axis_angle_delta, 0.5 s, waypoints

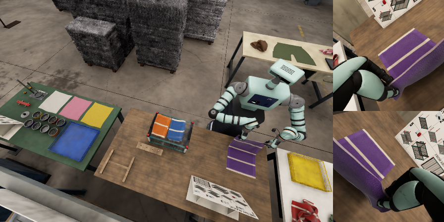R 379 -87 1010, -31 0 -95, 95 -1 -31, 0, tips 14 31 106, 16 43 106, 3 41 105. L 380 124 1012, -31 -21 -93, -95 1 32, 0, tips 13 -32 105, 18 -43 106, 2 -39 105. Base. Camera 999 -609 2125, -51 -14 -85, -29 96 2

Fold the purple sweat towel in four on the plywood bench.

right position: 4.3 0.0 -1.3; rotation: 0.22 -0.98 0.01 0.3; thumb: 0.1 2.5 -1.1; index: 0.0 -1.6 -0.7; middle: 0.1 -0.7 -0.3
left position: 4.4 0.0 -1.3; rotation: 0.24 -0.96 0.16 0.3; gripper: 0.0; thumb: 0.2 -2.3 -1.0; index: -0.3 1.7 -0.8; middle: 0.2 0.7 -0.4
